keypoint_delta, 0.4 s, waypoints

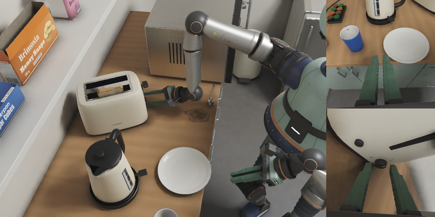R -132 1043 966, -87 40 29, -19 -81 55, 34. L 161 884 482, -79 59 15, 19 0 98, 7. Camera 1084, -5 75 65, 100 6 0

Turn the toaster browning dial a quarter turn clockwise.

R495503502501500500501500500 L500500500501499505499499496
